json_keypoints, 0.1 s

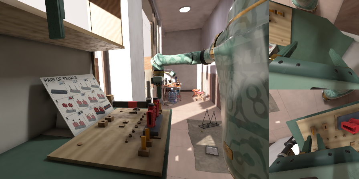R 364 -474 916, 0 1 -100, 6 100 1, 18. L 460 268 1141, 0 0 -100, 0 100 0, 110. Base. Camera 299 397 1078, 24 -96 -13, -97 -24 -5
{"right": {"points": [364.3, -474.8, 1035.5, 362.9, -493.3, 915.4, 365.3, -455.0, 915.6]}, "left": {"points": [459.9, 268.0, 1261.4, 459.8, 332.9, 1141.3, 460.0, 202.9, 1141.4]}, "base": [0.0, 0.0, 0.000]}

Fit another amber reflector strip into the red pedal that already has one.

{"right": {"points": [363.7, -477.5, 1021.1, 362.6, -496.8, 901.1, 365.1, -458.6, 901.0]}, "left": {"points": [460.0, 268.2, 1261.3, 459.9, 333.1, 1141.2, 460.0, 203.1, 1141.3]}}
